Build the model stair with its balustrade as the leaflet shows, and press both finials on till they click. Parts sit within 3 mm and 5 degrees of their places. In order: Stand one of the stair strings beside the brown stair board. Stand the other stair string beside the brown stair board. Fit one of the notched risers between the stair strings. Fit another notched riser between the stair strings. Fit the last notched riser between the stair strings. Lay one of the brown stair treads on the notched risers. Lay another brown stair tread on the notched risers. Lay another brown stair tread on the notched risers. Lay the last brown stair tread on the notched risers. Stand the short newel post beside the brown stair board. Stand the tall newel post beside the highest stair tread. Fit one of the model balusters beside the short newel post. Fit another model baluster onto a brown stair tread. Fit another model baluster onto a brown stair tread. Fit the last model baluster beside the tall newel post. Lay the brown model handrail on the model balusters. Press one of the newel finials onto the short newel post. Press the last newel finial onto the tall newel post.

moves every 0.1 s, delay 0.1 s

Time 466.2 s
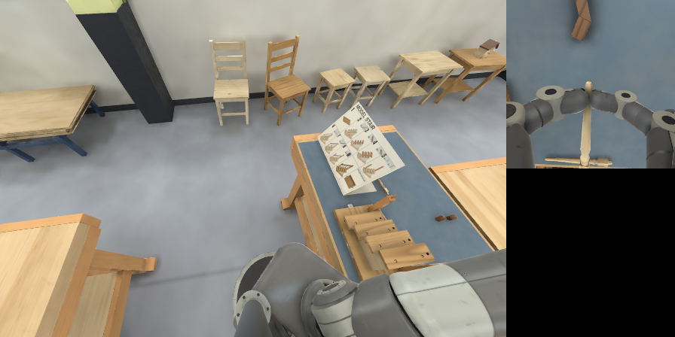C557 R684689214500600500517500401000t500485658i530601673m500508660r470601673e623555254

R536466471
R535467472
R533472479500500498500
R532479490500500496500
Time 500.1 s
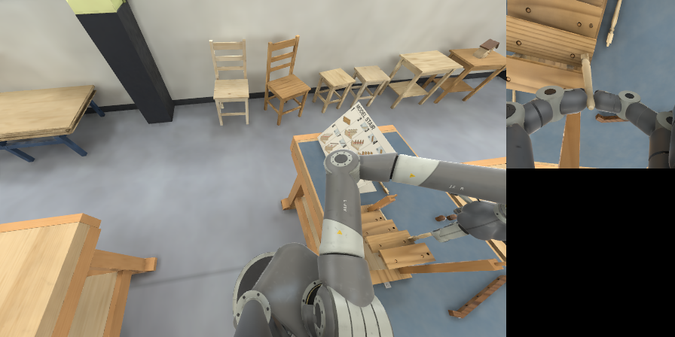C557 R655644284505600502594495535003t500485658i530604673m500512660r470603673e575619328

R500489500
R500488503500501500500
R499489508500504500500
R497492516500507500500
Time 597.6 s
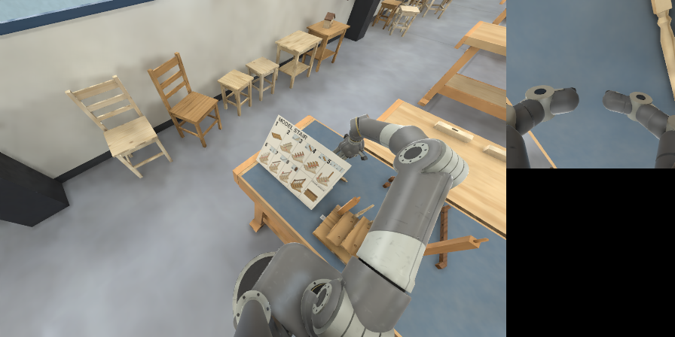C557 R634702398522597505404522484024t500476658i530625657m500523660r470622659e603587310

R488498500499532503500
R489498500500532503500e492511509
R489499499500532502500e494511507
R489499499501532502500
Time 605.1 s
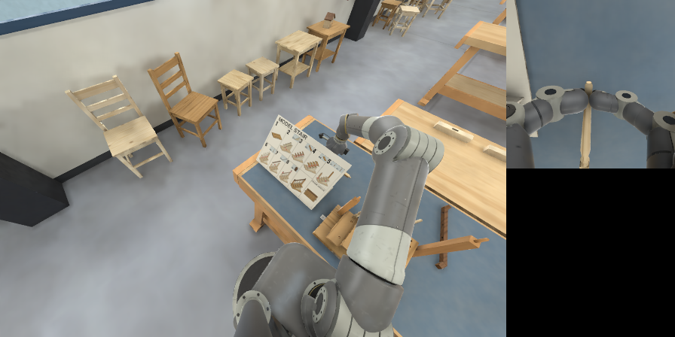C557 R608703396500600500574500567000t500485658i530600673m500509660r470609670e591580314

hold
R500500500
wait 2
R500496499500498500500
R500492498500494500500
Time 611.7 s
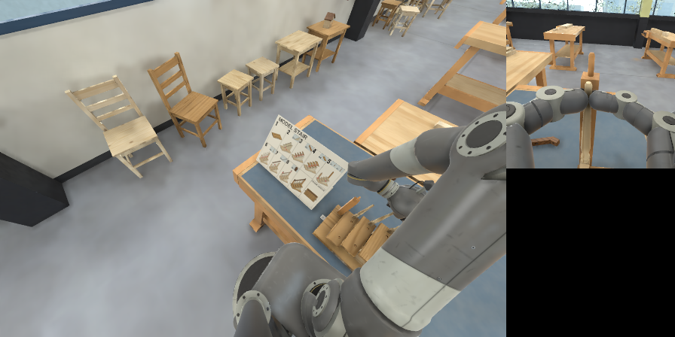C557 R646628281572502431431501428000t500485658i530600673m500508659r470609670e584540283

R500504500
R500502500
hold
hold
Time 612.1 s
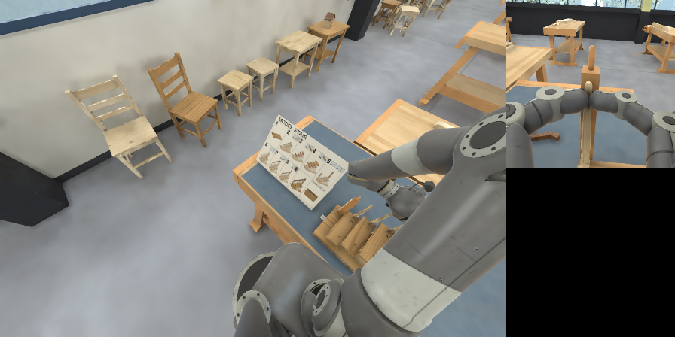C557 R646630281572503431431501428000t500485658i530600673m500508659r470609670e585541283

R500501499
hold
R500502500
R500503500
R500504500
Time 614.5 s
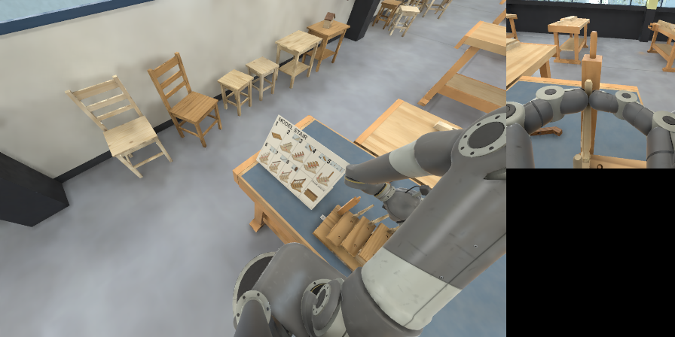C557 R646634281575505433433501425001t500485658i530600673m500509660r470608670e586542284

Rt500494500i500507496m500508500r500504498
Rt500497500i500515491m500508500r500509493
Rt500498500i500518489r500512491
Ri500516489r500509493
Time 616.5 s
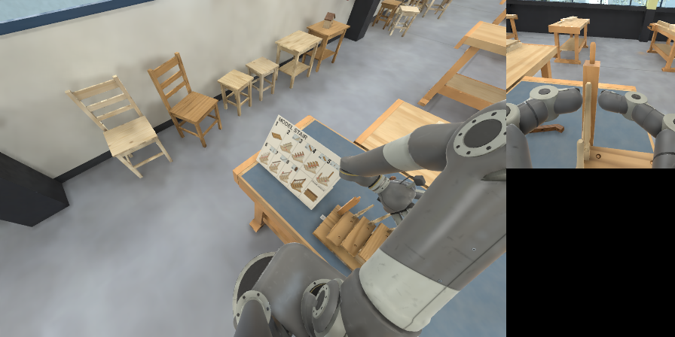C557 R640629286575505433433501425015t500480658i530625657m500518660r470625657e582540284

Rt500483514i500491507m500518514r500490508
Rt500460521i500479514m500544521r500479515
Rt500442517i500472517m500559515r500472517
Rt500446507i500475514m500553504r500475514
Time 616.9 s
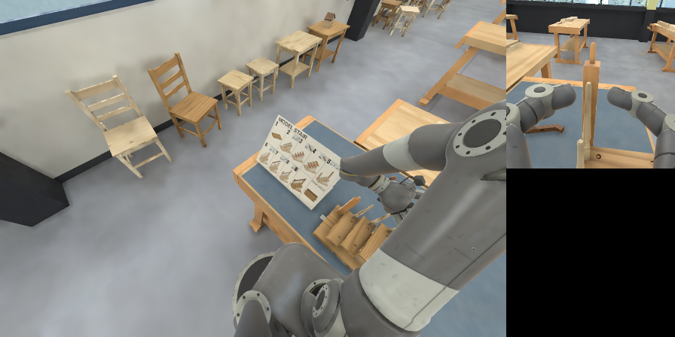C557 R640629286575505433433501425066t500457675i530611667m500546678r470611667e582540284

Rt500462498
Rt500479495m500514497
Rm500506499
Rm500503500
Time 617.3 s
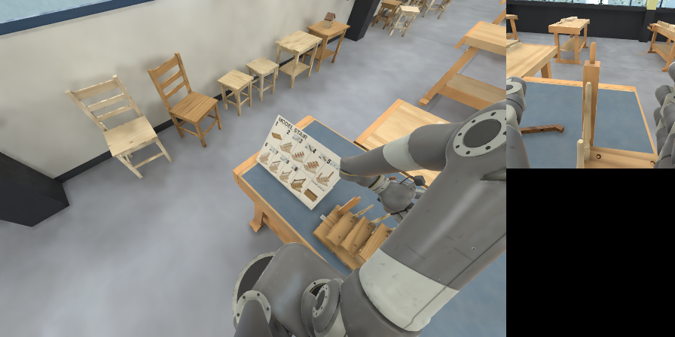C557 R640629286575505433433501425152t500410677i530592678m500589678r470591678e582540284

R500497500t500506499i500491500m500491500r500491500
R500492500t500511500i500487500m500488500r500487500
R500482500t500511500i500488500m500489500
R499470500t500509499i500489499m500490499r500490499
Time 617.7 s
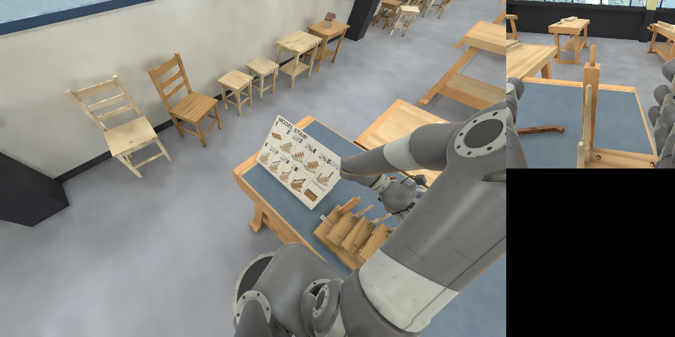C557 R640627286575505433433500425140t500417676i530580678m500580679r470580679e580538281

R499462500t500507500i500488500m500489500r500489500
R500457500t500507500i500488500m500489500r500488500
R500460500t500507500i500487500m500488500r500488500
R500469500t500507500i500488500m500489500r500488500
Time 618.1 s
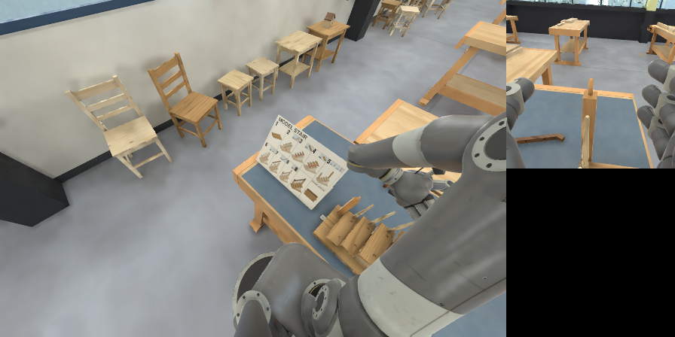C557 R640609286575505434433501425119t500425676i530567678m500568678r470568678e570529270

R500476500499500499500t500507499i500488500m500489500r500488500
R500479500t500508499i500487500m500488500r500488500e485494491
R500484500t500509499i500488500m500488500r500488500e480496497
R500489501t500510500i500488500m500488500r500488500e479498501
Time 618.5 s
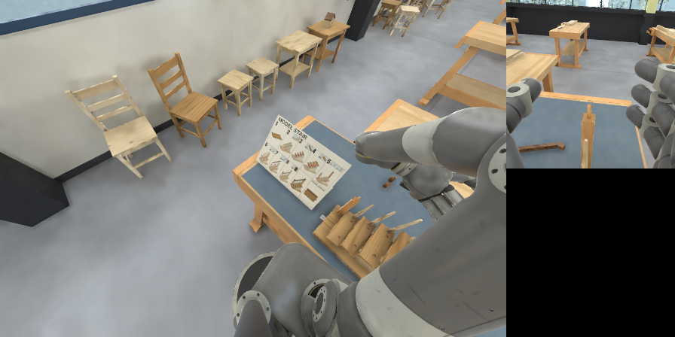C557 R640599286575505434433500425097t500434676i530552678m500554678r470553678e563526265

R500494501t500511500i500488500m500488500r500488500e485499501
R500497500t500511500i500488500m500488500r500488500
Rt500511500i500488500m500488500r500488500
Rt500512500i500488500m500488500r500488500
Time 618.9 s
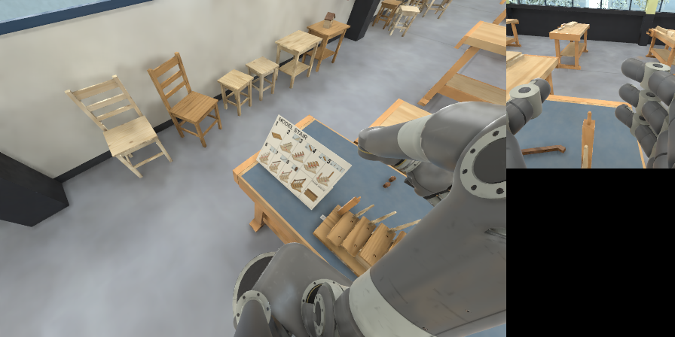C557 R640596286575504433433500425071t500445676i530538678m500540678r470539678e560526266

Rt500512500i500495500m500488500r500489500
Rt500512500i500495500m500494500r500495500
Rt500512500i500497500m500496500r500496500 B494500500
Rt500512500 B483500500
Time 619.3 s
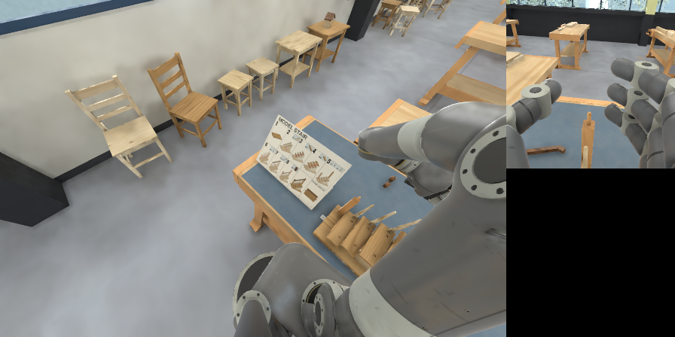C557 R640596286575504433433500425047t500458676i530529678m500528678r470528678e559526265

Rt500512500i500498500 B470500500
Rt500502500i500498500m500498500r500498500 B459500501
Rt500502500i500499500m500499500r500499500 B451500501
Rt500502500 B444500501
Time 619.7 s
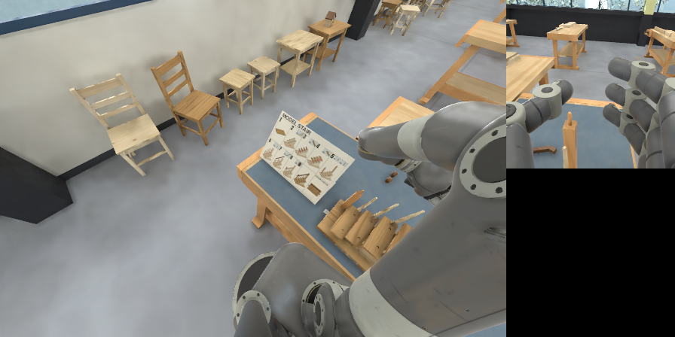C557 R640596286574504433433500426035t500468676i530526678m500526678r470526678e558526263

Rt500506499i500498500m500498499r500498499 B439500501
Rt500501500i500500501m500500499r500501500 B437500501
Rt500502500i500501500m500501500r500501500 B437500501
B439500501
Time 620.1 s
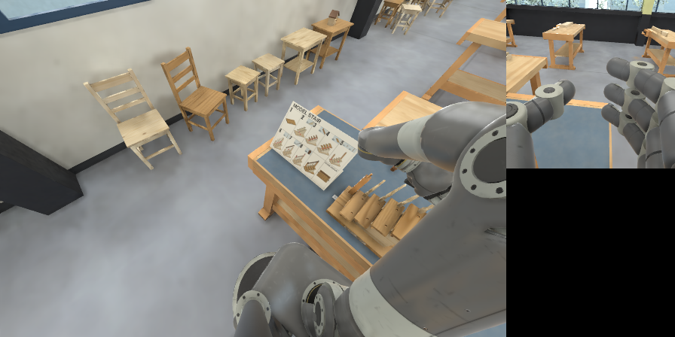C557 R640596286575504433433501425031t500471676i530526678m500525677r470525678e558526263

B444500501
B452500501
B461500500
B472500500
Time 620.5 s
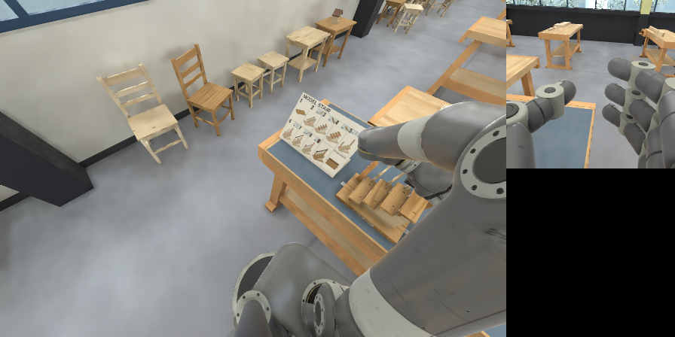C557 R640596286575504434434501425032t500471676i530527678m500527678r470526678e559526265

R501501501500500500500 B484500500
B496500498
B508500490
B519500477
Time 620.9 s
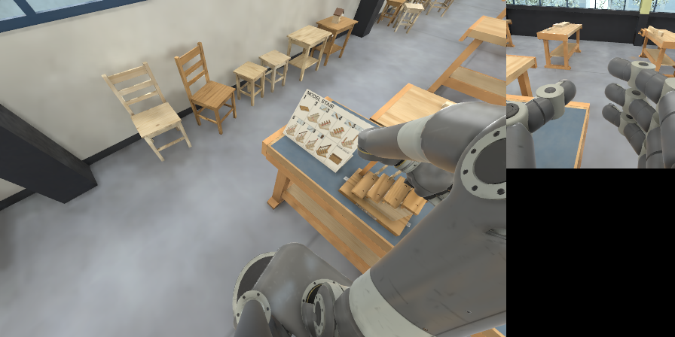C557 R640596286575504434434501425032t500471676i530527678m500527678r470526678e561526267

B529499464
B538498452
R503500500 B546497443
B552497436
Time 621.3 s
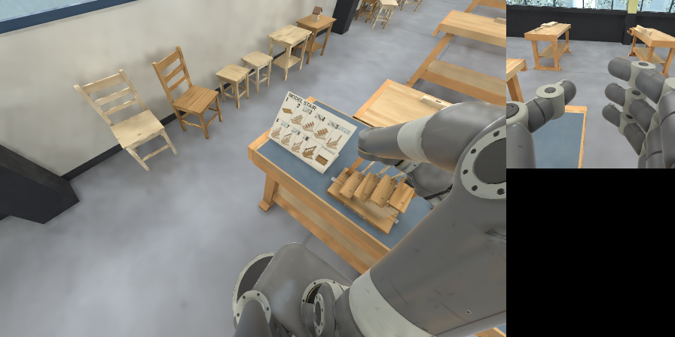C557 R640596286575504434434501425032t500471676i530527678m500527678r470526678e563526268

B556496431
B559496427
B560496428
B558496430
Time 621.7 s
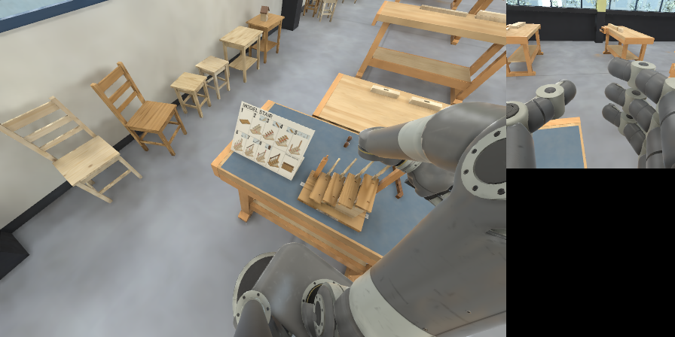C557 R640596286575504434434501425032t500471676i530527678m500527678r470526678e563526268

R500500499 B553496434
B548497442
B541498451
B532498461
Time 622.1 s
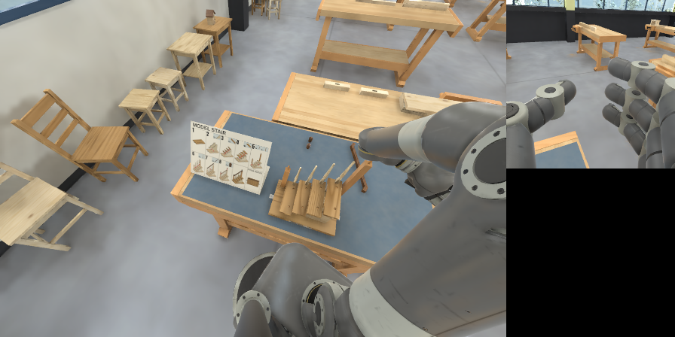C557 R640596286575504434433501425032t500471676i530527678m500527678r470526678e562526267

B523499472
R498499498 B512499486
R497499500
hold
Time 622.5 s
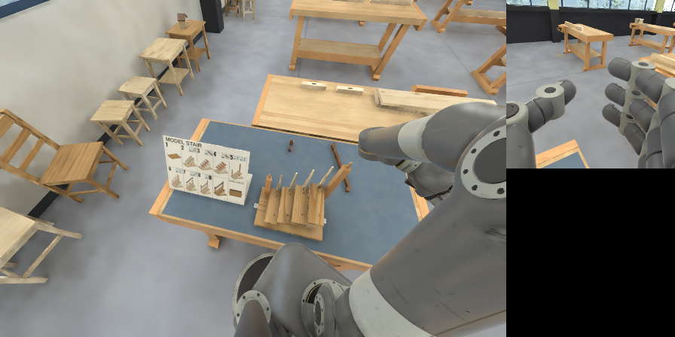C557 R640596286575504433433500425032t500471676i530527678m500527678r470526678e559526265

hold
hold
hold
hold
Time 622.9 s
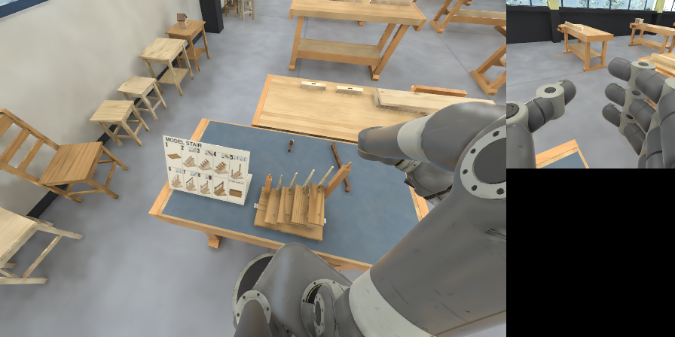C557 R640596286575504434434501425032t500471676i530527678m500527678r470526678e560526266

R500504503502501501500
R502511508503501503500
R503520516506502505500
R502529523509504507500
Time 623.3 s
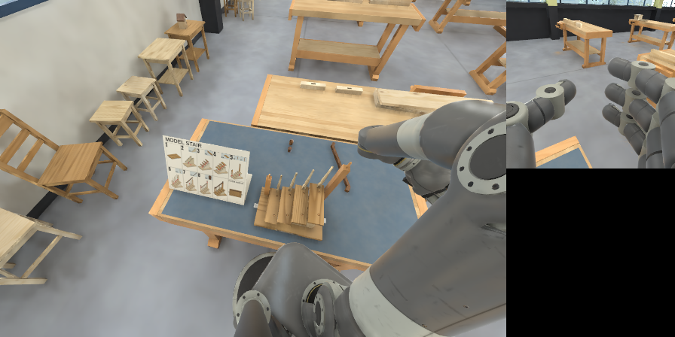C557 R640600289574509433433501426032t500471676i530527678m500527678r470526678e561528270

R502539530512505509500
R503545535514505511500
R501546536515505511500
R499545536516505510500
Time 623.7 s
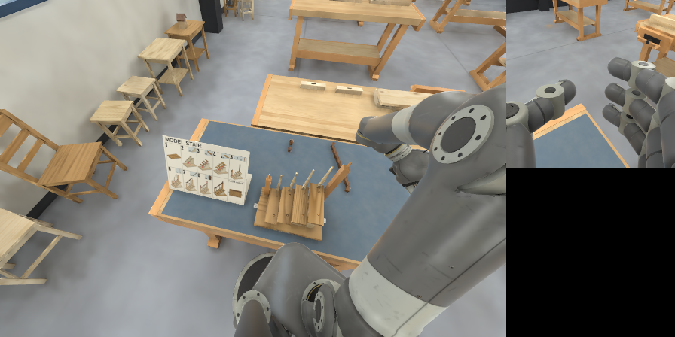C557 R641618302565530431426505433032t500471676i530527678m500527678r470526678e568535282

R498546538516505510500
R497547540517506511500
R496547541517506511500
R495546541518506510500e524519513
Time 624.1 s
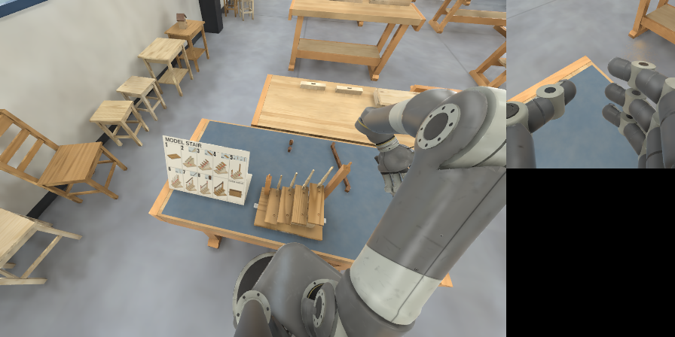C557 R640639320552555435419508442032t500471676i530527678m500527678r470526678e576544292

R493545543518506510500e525519511
R493543545519507510500
R493542546519507509500
R493541547519508509500
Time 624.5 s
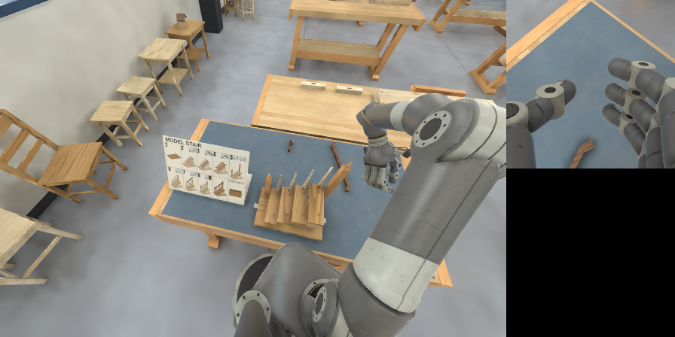C557 R636660340536577447412510454032t500471676i530527678m500527678r470526678e586554299

R492539549520509509500
R493537550520509509500
R493534551520509509500
R494531551520510508500
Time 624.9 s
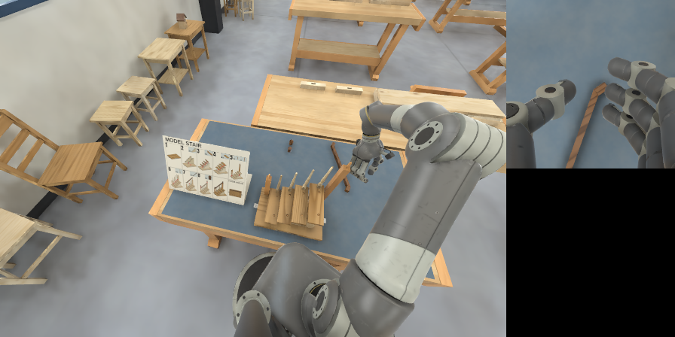C557 R632678362519592466405509470032t500471676i530527678m500527678r470526678e595566304

R496527548519510507500
R497523543517510507500
R498521538515509506500
R499521531513507505500
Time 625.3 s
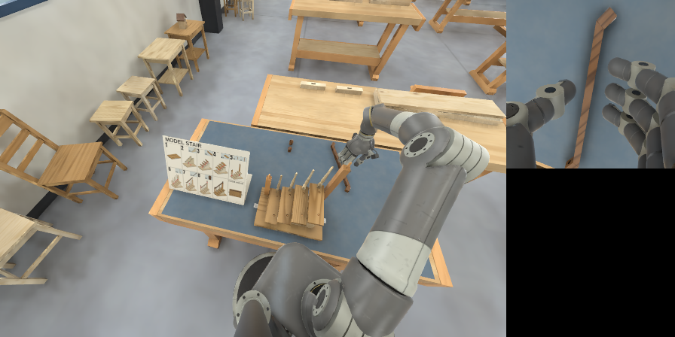C557 R630690383505599488401504487032t500471676i530527678m500527678r470526678e602578307

R499518522510505504500
R500513514507503502500
R500509506
R500505501
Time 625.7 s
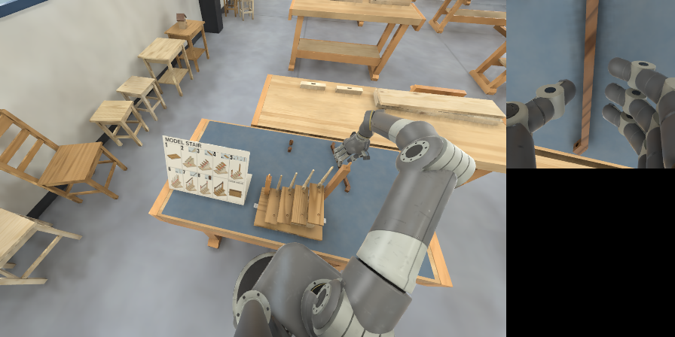C557 R629697392500600499400500494032t500471676i530527678m500527678r470526678e604583308

R500503500
hold
hold
hold
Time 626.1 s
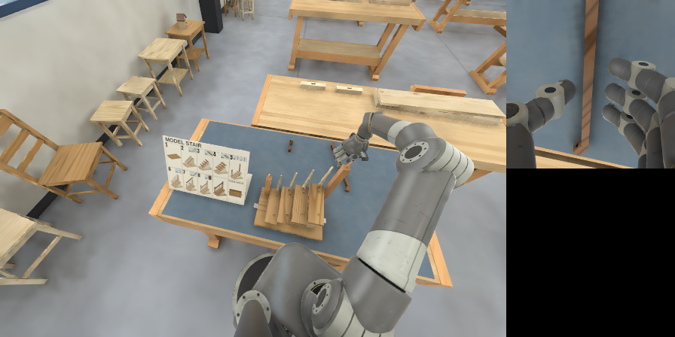C557 R629698392500600500400500494032t500471676i530527678m500527678r470526678e605584308

R500503499
R501507499
R501512500500501500500
R500515501
R500517500
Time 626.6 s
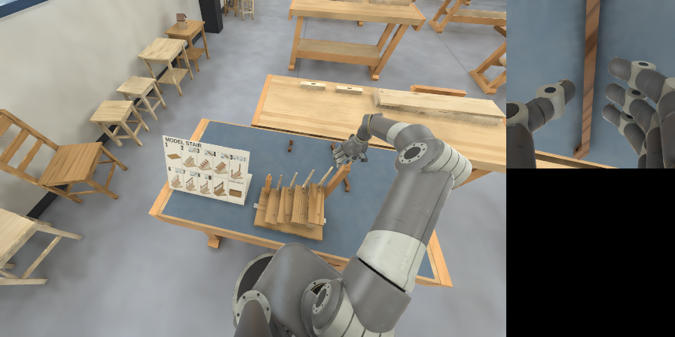C557 R630702392500600500400500495032t500471676i530527678m500527678r470526678e605587309

R500517500
R500515500
R500512499
R500507500
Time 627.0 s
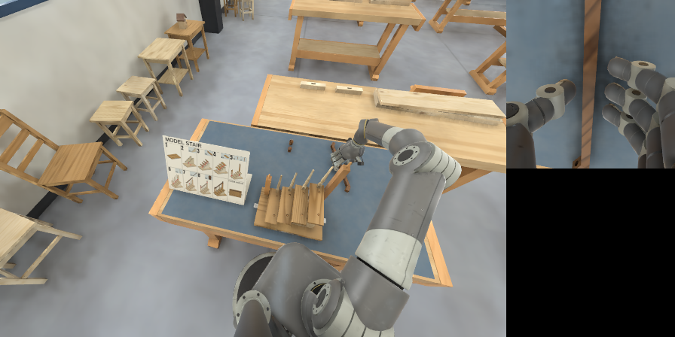C557 R630709392500600500400500495032t500471676i530527678m500527678r470526678e605591310

R500503500
hold
hold
hold
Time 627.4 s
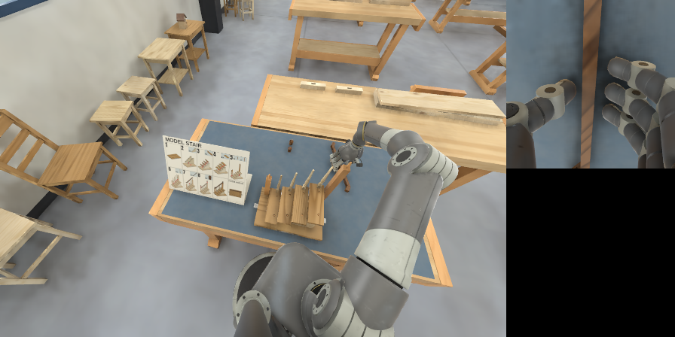C557 R630711392500600500400500495032t500471676i530527678m500527678r470526678e606591310

R500501500
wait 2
Rt500504500i500496500m500496500r500496500
Rt500505500m500495500r500495500
Ri500495500
Rt500505500i500495500m500495500r500495500
Rt500505500i500495500m500495500r500495500
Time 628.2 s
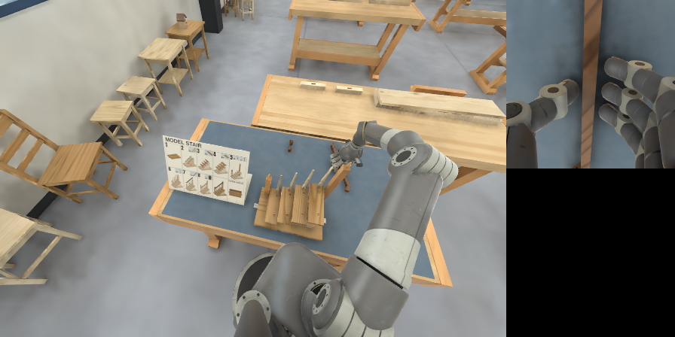C557 R630711392500600500400500495023t500475676i530522678m500522678r470521678e605591310

Ri500495500m500495500r500495500
Rt500505500i500495500m500495500r500495500
Rt500505500i500495500m500495500r500495500
Rt500505500i500495500m500495500r500495500
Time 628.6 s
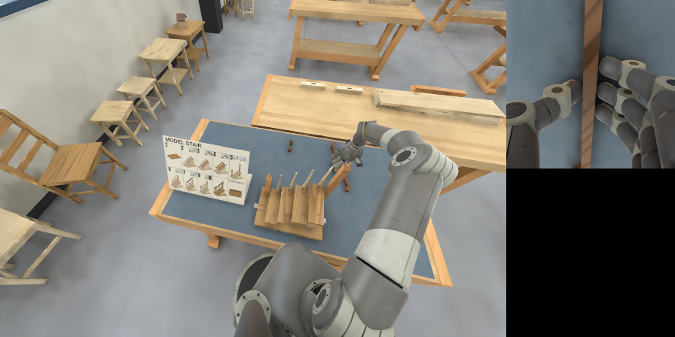C557 R630711392501600500400501495013t500480676i530516678m500516678r470516678e605591310

Rt500499500i500495500m500495500r500499500
Rt500505498i500498499m500498499r500497499
Rt500516493i500493497m500493497r500492497
Rt500527487i500489494m500488494r500487494
Rt500529486i500486494m500486494r500486494
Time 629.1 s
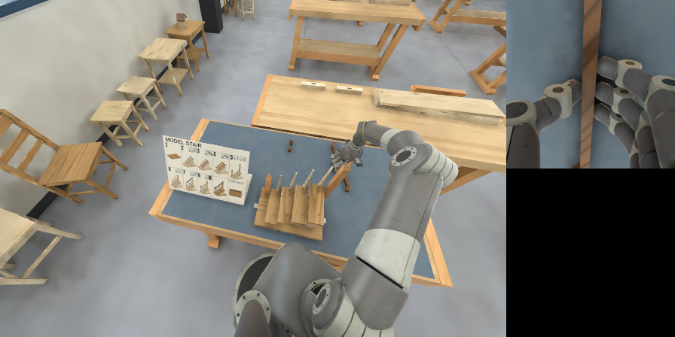C557 R630711392500600500400500495009t500481675i530514678m500514678r470514678e605591310

Rr500485494
hold
Rm500486494
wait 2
R500495500 B500500500
R500488500
